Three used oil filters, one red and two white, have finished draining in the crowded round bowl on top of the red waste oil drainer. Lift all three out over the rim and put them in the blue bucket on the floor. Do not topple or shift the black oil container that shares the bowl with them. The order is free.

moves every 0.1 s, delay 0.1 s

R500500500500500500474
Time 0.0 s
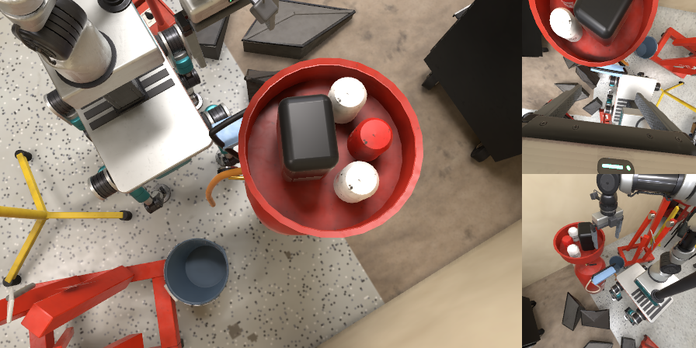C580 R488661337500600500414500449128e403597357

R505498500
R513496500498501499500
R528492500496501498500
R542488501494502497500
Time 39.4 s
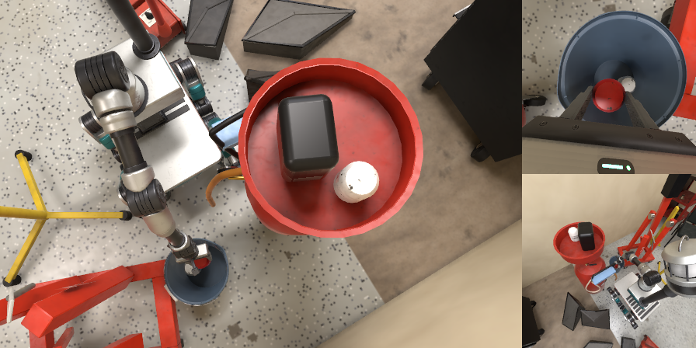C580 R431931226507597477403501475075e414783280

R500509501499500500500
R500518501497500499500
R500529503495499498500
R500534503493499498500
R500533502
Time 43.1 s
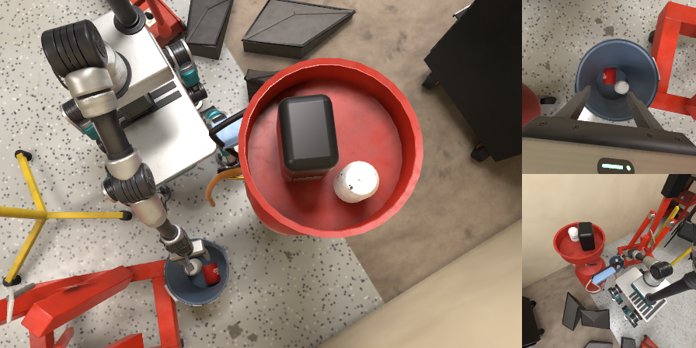C580 R431905227509595470403501474086e412760287

R500475500e500475501
R500474500e500474500
R500474500e500474500
R500474500e500474500
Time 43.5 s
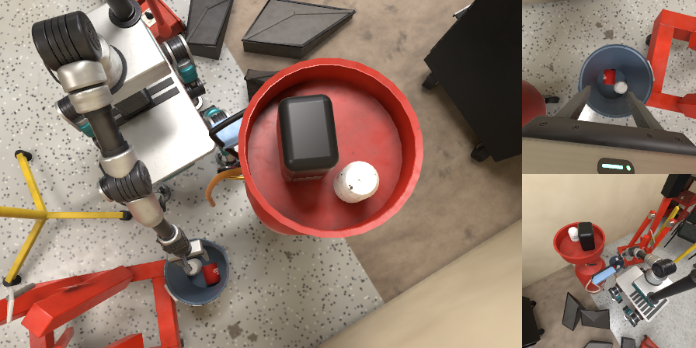C580 R431896227509595470403501474086e412751287

R500475500e500475500
R500475500e499476500
R500475500e499475501
R500474500e500474500
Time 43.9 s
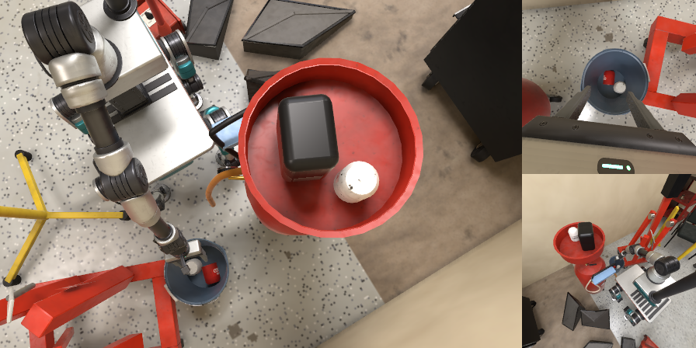C580 R431887227509595470403501474086e412742287

R500475500e500476501
R500474500e500474500
R500475500e499476501
R500477500e499479503
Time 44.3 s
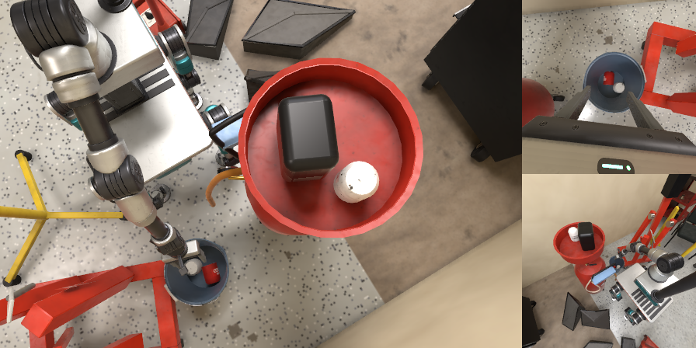C580 R431878227509595470403501474086e412733287

R499482500e498485506
R499487500e498490505
R500492500e499494503
Re500497500
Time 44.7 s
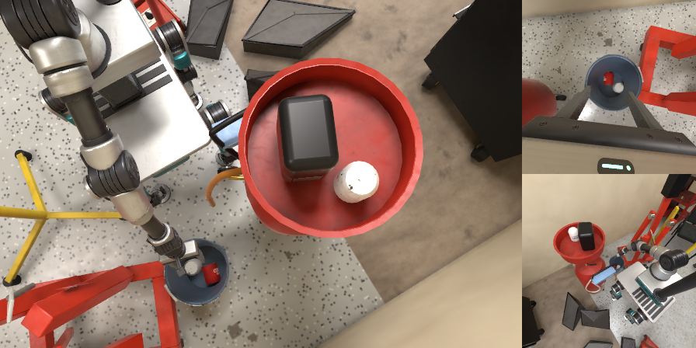C580 R431872227509595470403501474086e411727289

hold
hold
hold
R504491498501499500516
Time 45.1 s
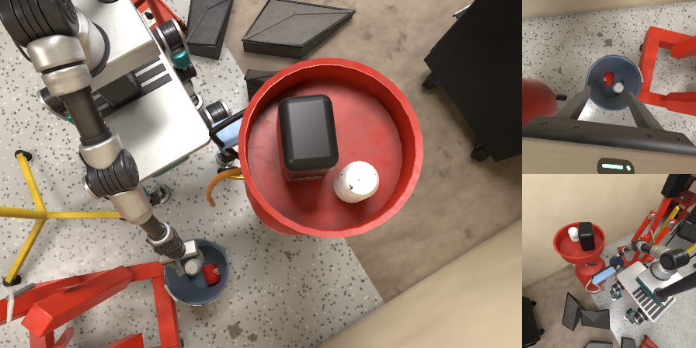C580 R431871227509595470403501474086e411726289

R508481495
R515464491502497500500
R520452490502497500500
R525441490502496500500
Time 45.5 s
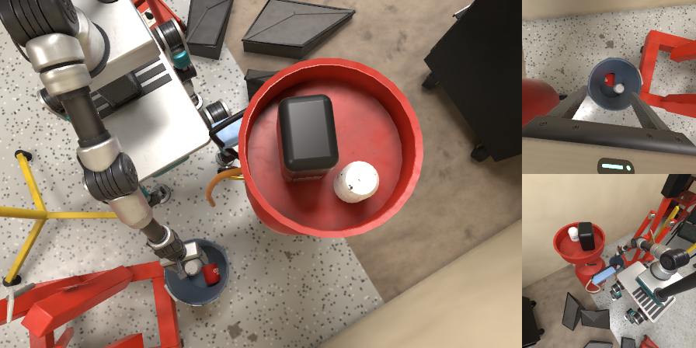C580 R434863225509595471404501472102e413720286

R527436491502496499500
R527434492502496499500
R526433493503496499500
R526434494502495500500
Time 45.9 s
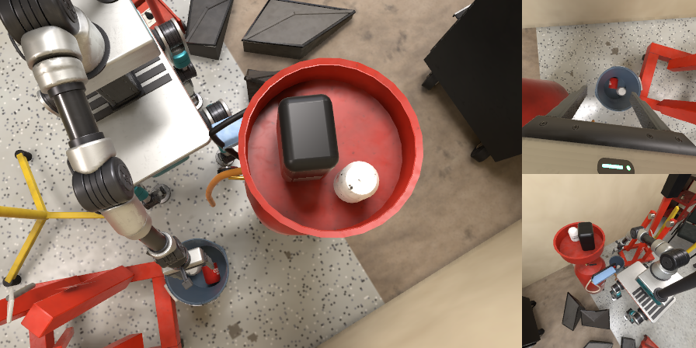C580 R443842221512596473405503468102e418698278

R526434495502495500500
R526434495502495500500
R526433496502496499500e507443504
R526433496501496499500
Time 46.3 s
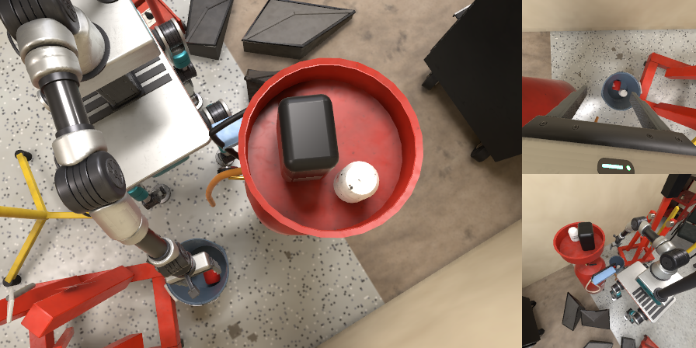C580 R452819220513596476407503463102e421677277

R526434497501496499500
R526434497501495499500
R527434497501495499500
R527434498501495499500
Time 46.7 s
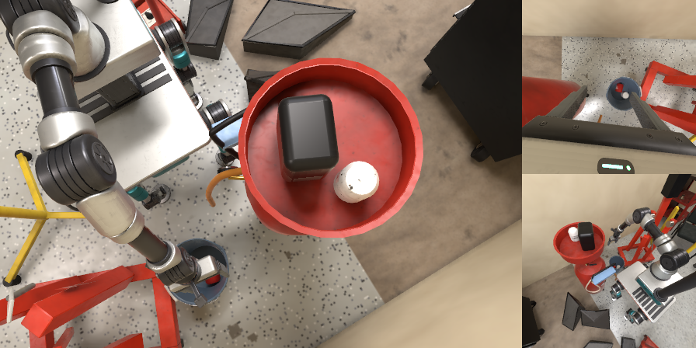C580 R461796218516596477409505458102e423659279

R527434499501495499500
R527434499501495499500
R527434500501495499500
R527434500501495500500
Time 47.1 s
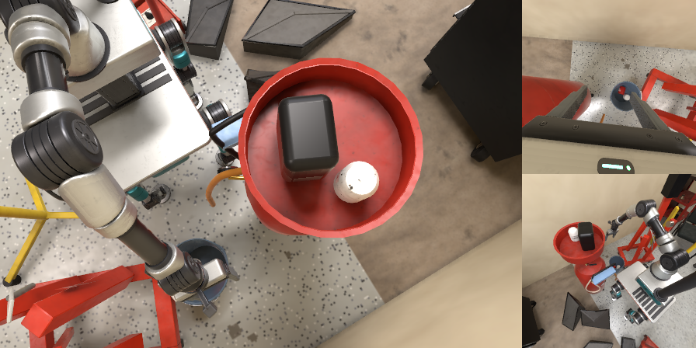C580 R470773218518596479412506453102e423644284

R528434501501495500500
R529434502501495499500
R529435502500495499500
R529435503500495499500
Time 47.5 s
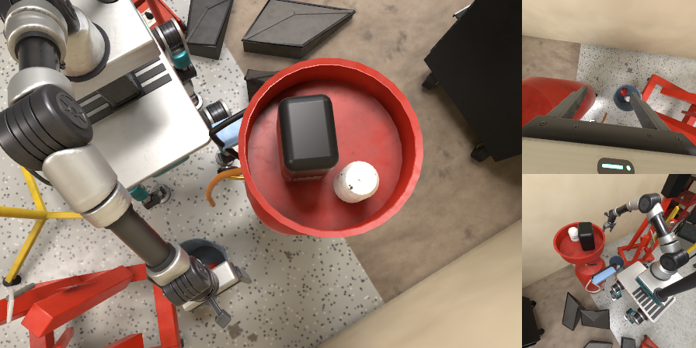C580 R480750218520596481415507448102e424633290

R530435505500494499500
R530435506501494499500
R530436507500494499500
R532437508500494500500
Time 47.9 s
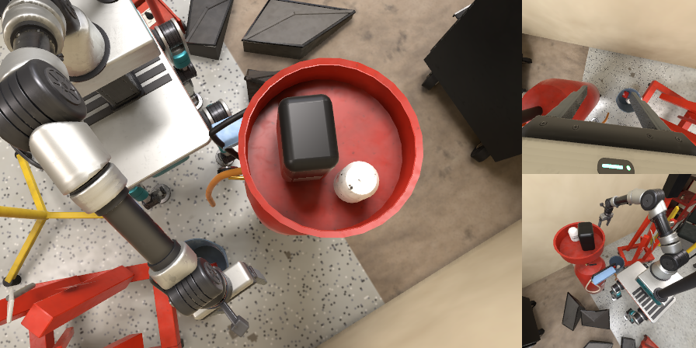C580 R490728219522596482419508442102e424625295

R533438511500494500500
R534438513500493500500
R534440516500493499500
R536442519500492500500
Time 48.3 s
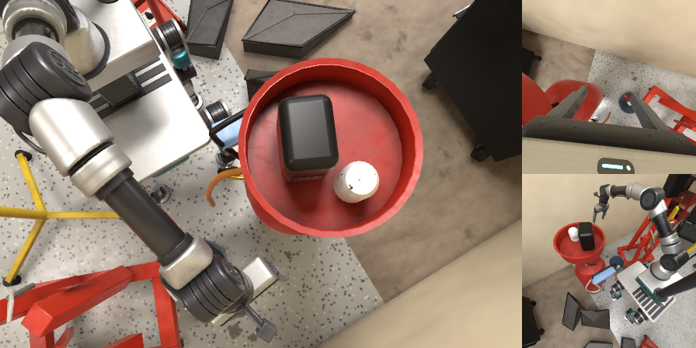C580 R501706223524596484423508436102e427622300

R538445523500492500500
R541450529499491500500
R542456535499491500500
R543463542499490501500
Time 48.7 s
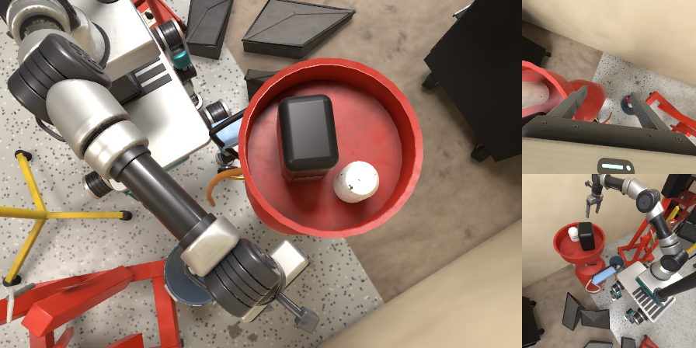C580 R515687231525596486430508429102e433623303

R543471547499489501500
R543481552499489502500
R542489556499488502500
R540496559499488503500
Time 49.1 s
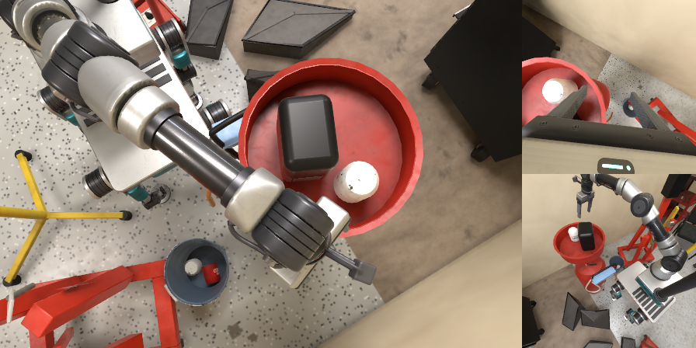C580 R528678245525596487438506422102e442625309

R537502560499487504500
R532508560499487505500
R527512558500486505500
R519514547500488505500
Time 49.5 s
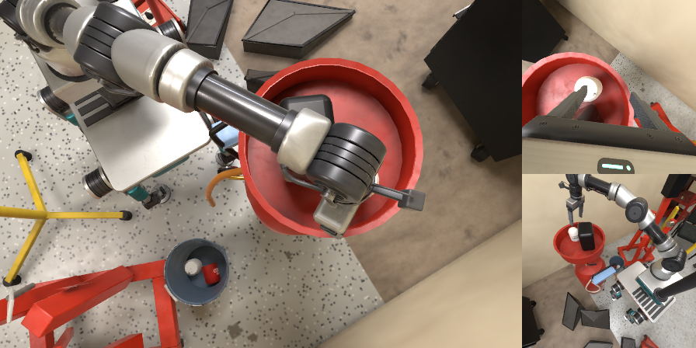C580 R542678268522597490452502412102e451627317

R512513534500491504500
R506509519500495503500
R503505509
R501502503
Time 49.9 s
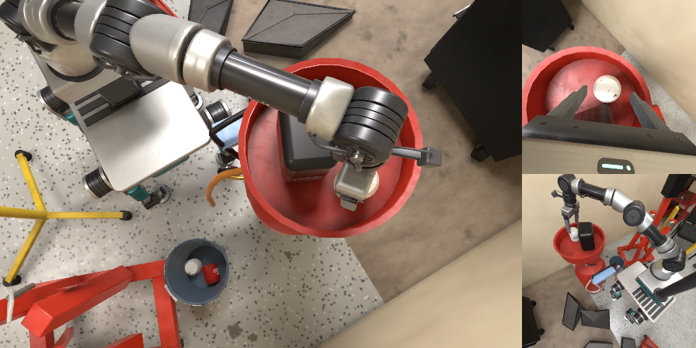C580 R547683279518598492461500408102e455628322

hold
hold
R501506501
R503512502
R504520502500499500500
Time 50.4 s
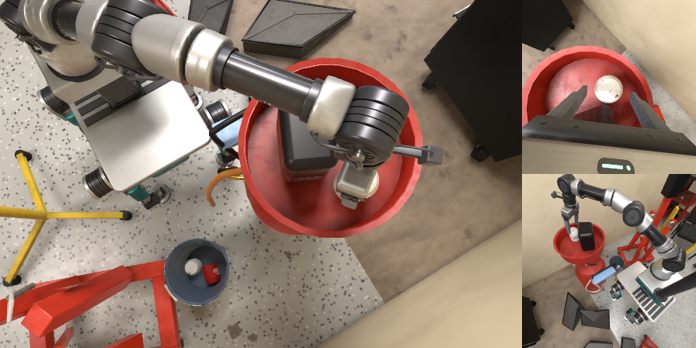C580 R547683280518598492462500408102e455628322

R505524501
R505524499
R504520499
R503513499
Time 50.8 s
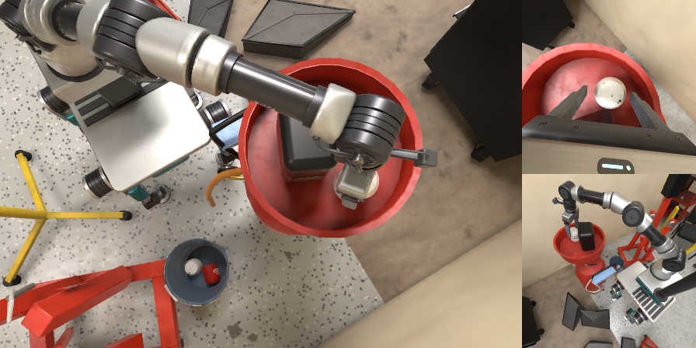C580 R548691280518598492462500407102e456629322

hold
hold
R500500500500500500460
R500500500500500500460
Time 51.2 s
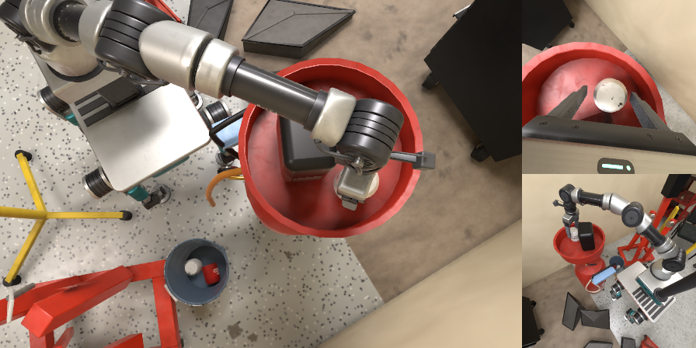C580 R549694280518598492462500407101e456630322

R500501500500500500461
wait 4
R502492503500501499500
R505482506499502497500
R510463510498504494500
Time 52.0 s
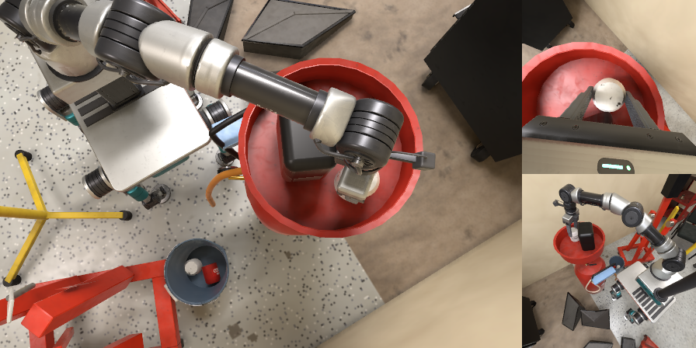C580 R549694280518598492462500407074e456630322

R511448510496506492500
R510438500495508490500
R505438486495509489500
R494446467496510490500
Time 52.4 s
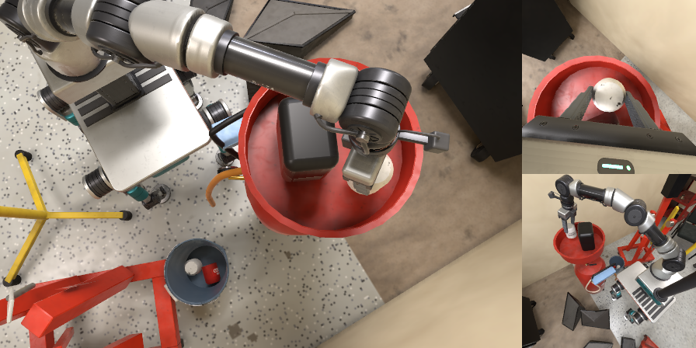C580 R553679283525596487456500410074e454625326

R482458453497510491500
R471472445498510493500
R465482443498510495500
R460492443499509497500
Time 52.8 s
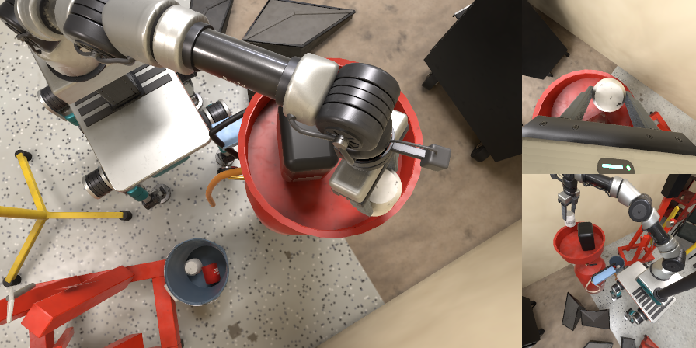C580 R550665272533592481447501415074e449620323

R458500445499509498500
R455509447500509499500e469487482
R454515451500509499500e469488483
R453524455501508500500e471489485
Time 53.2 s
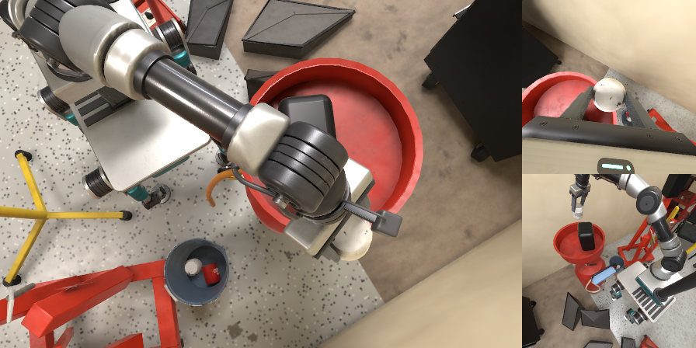C580 R536662252535591476439503421074e439615318

R454531459501508500500e474490489
R454537464501508500500
R455541469501508500500
R456546472501507501500
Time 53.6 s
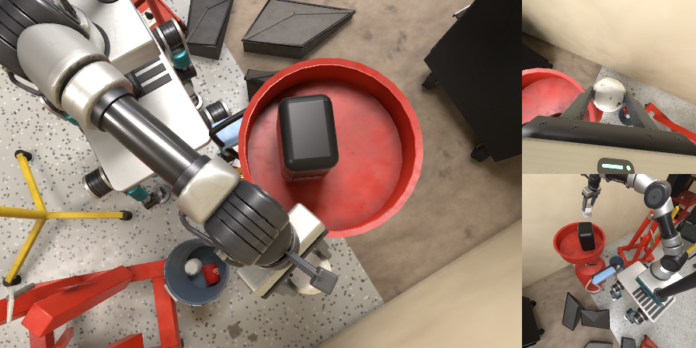C580 R518672236532591473430504429074e429611313

R457549476502507501500
R459551479502507501500
R460553481502507501500
R461554483502507501500
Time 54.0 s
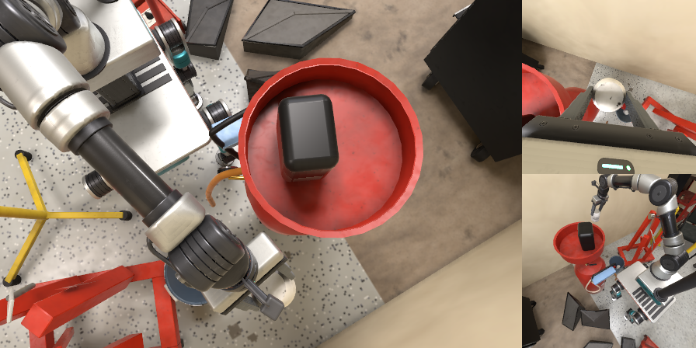C580 R503689227529592473424505435074e423610310

R461556485502507501500
R461556486502506501500
R462556488501506501500
R463557489501506501500
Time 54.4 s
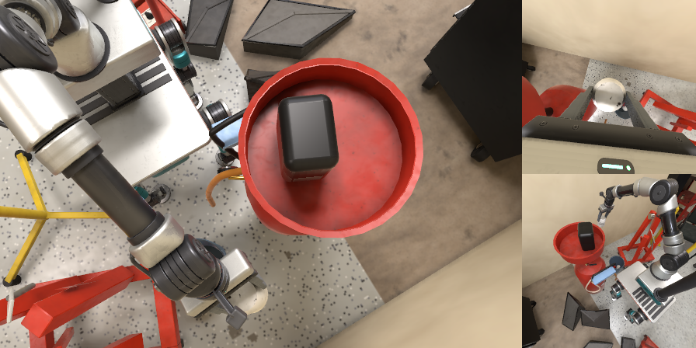C580 R490709221526592472419505441074e420612306

R464558490501506501500
R464559491502506501500
R465559491502506501500
R465559492502506502500
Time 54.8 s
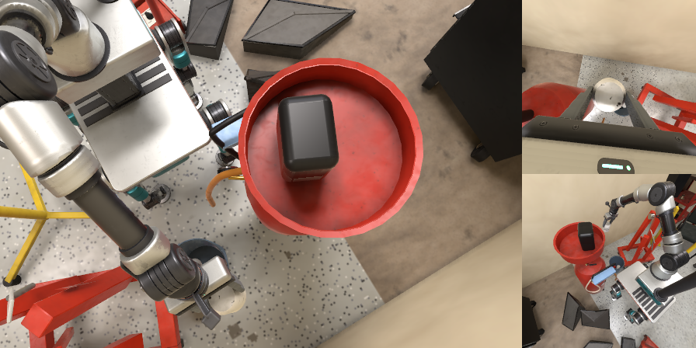C580 R477729217523593472415505447074e418617299

R465559493501506502500
R465559494501506502500
R466560495501506501500
R467560495502506501500
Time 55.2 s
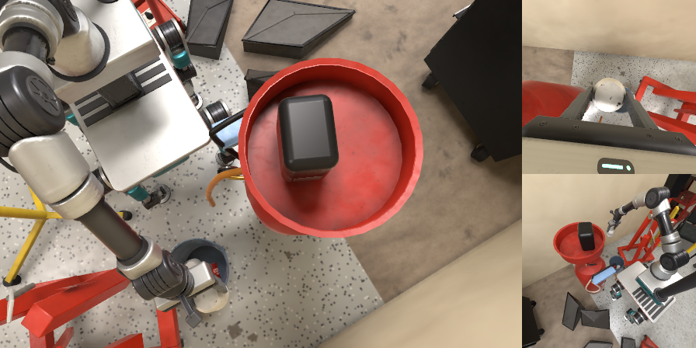C580 R465750215520594472412505454074e417625292

R467560495501506501500
R467560495501506501500
R467560497501505502500
R467560497501505502500
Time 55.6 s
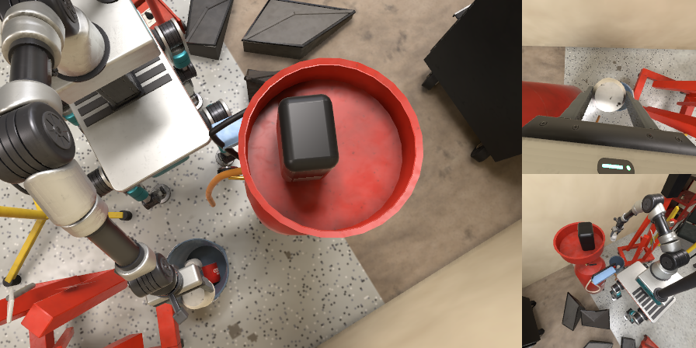C580 R454771213517595473408504460074e416637284

R467560497501505502500
R468561498501506501500
R468561498500506501500
R468561499500506501500
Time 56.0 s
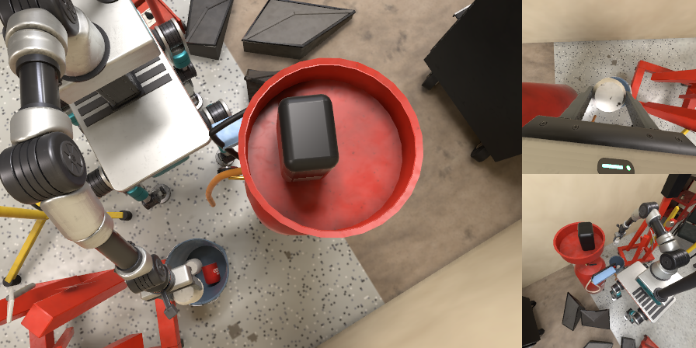C580 R443792212513596473406503466074e414652278

R468560499500505501500
R467560499501506501500
R468561500501505501500
R468561501500506502500
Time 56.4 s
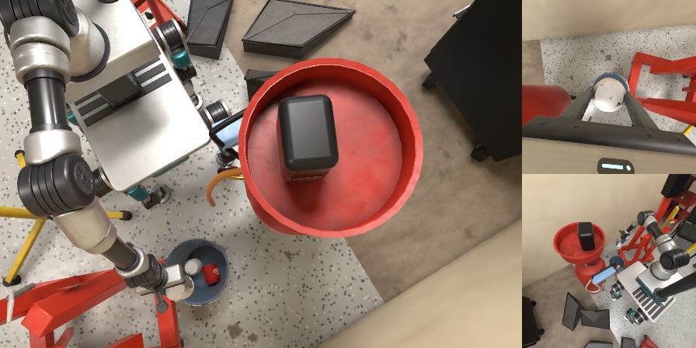C580 R432814212510596473404502472074e411670274

R469561502500505502500
R469559503499505501500
R471555503499505501500
R476545503499504501500
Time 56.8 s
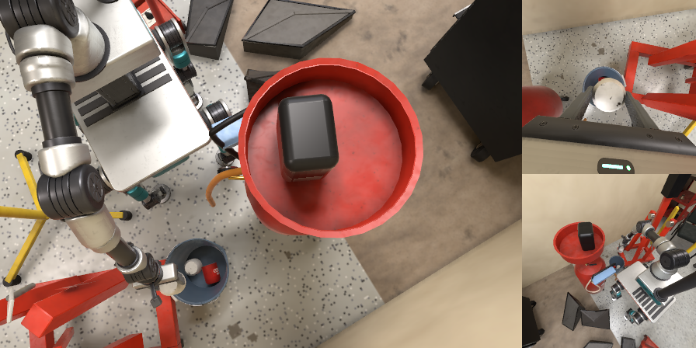C580 R421835212506596474402501478074e406690273

R483532503499503501500
R490518502
hold
R499501500
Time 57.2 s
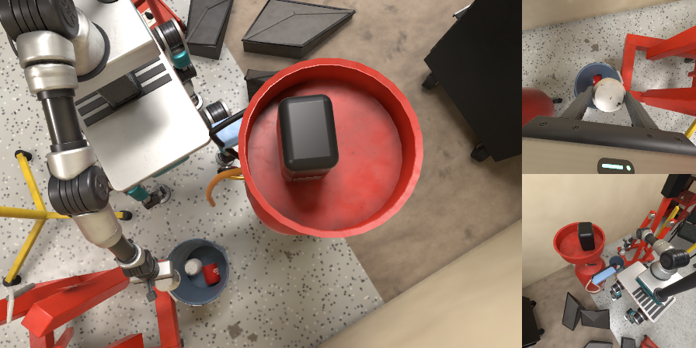C580 R414848213504596473402500482074e403704276

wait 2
R500499500
R500502500e499502499
R500507500e499507499
R500513500e499513499
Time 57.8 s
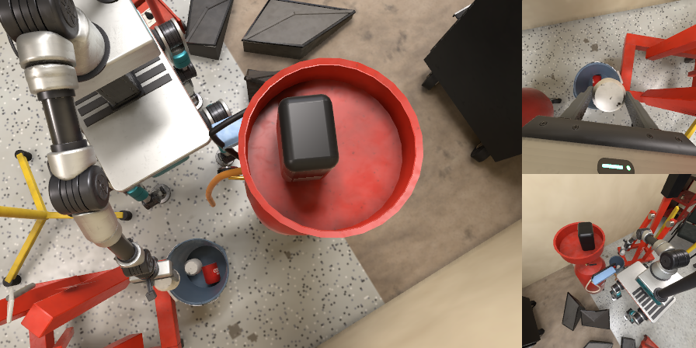C580 R414849213504596472402499482074e403704276

R500517500e500517499
R500522500e500522500
R500526500e500527501
R500530500e500531502
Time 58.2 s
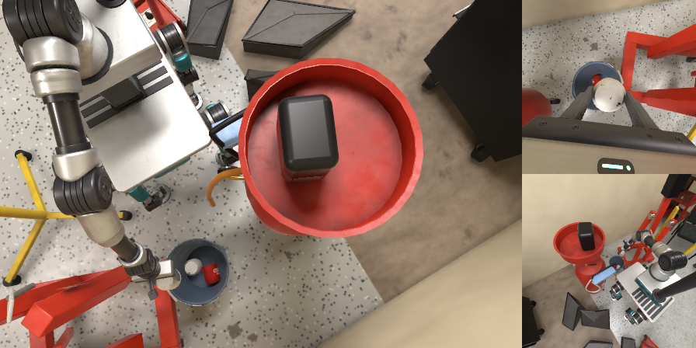C580 R414855213504596472402499482074e403710276

R501529500e500530501
R500528500e500528500
R500527501e500527500
R500525500e500525500
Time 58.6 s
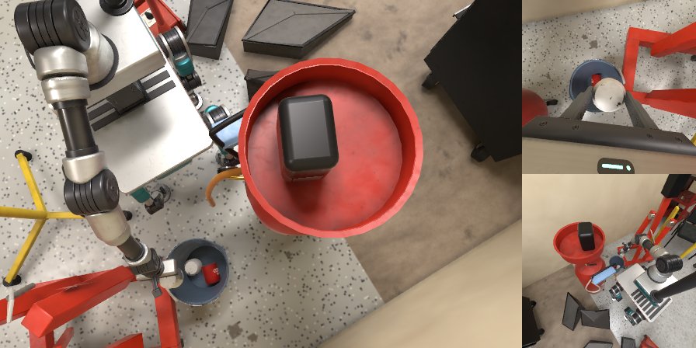C580 R414865214504596472402499482074e403721277

R500523500e500523500
R500522500e500522499
R500522500e500522499
R500523500e500522499
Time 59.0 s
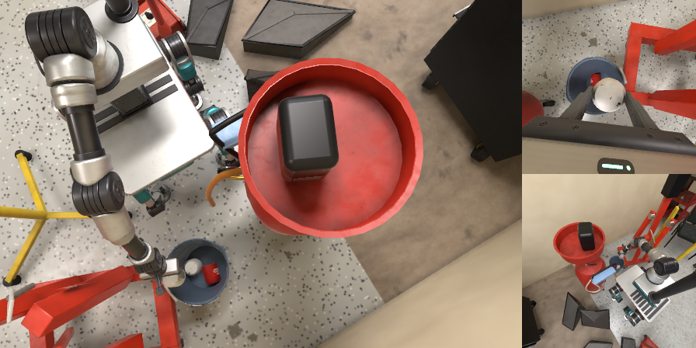C580 R414874214504596472402499482074e403730277

R500525500e500524499
R500526500e500526500
R500526500e500526500
R500524500e501525500
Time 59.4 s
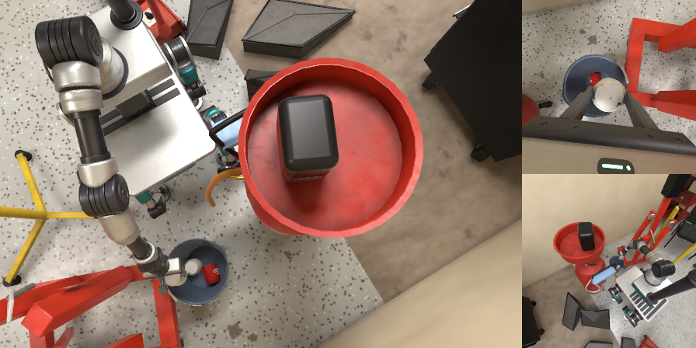C580 R414883214504596472402499482074e403738277

R500522500e501522499
R500523500e500523500
R500522500e500522499
R500524500e500524500
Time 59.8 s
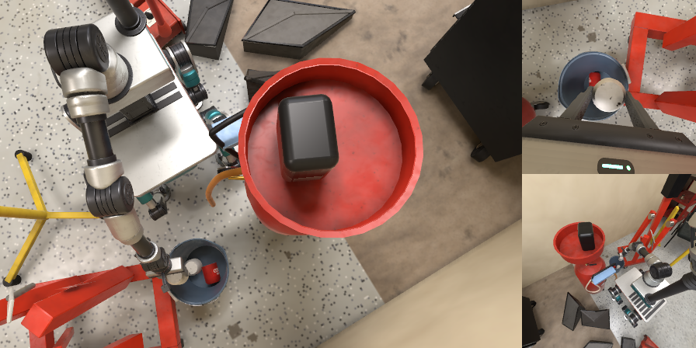C580 R414890214504596472402499482074e403747277

R500523500e500523499
R500523500e500523499
R500524500e500524499
R500524500e500524499
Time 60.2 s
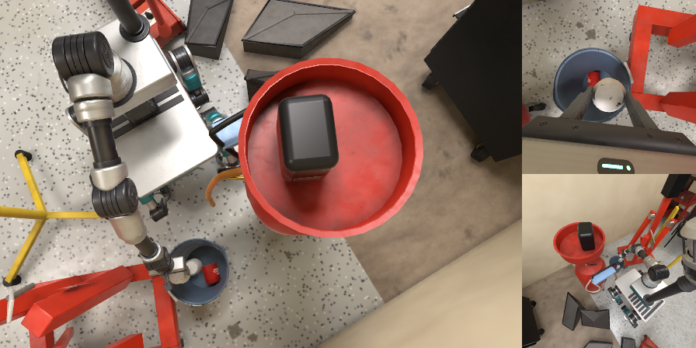C580 R414900214504596472402499482074e403755277

R500525500e500525499
R500525500e500525499
R500526500e500527500
R500524500e500525500
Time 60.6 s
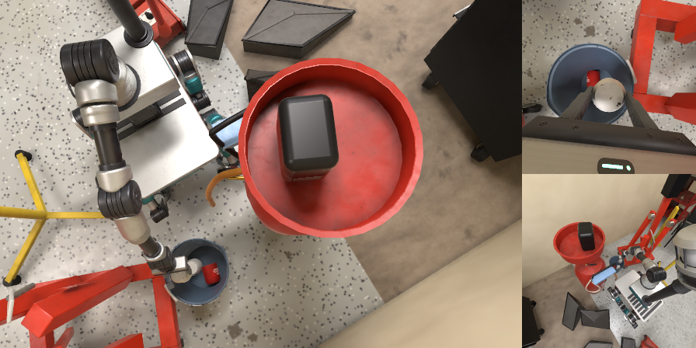C580 R414909214504596472402499482074e403764277

R500523500e501523500
R500522500e501522499
R500523500e501523499
R500521500e500521498
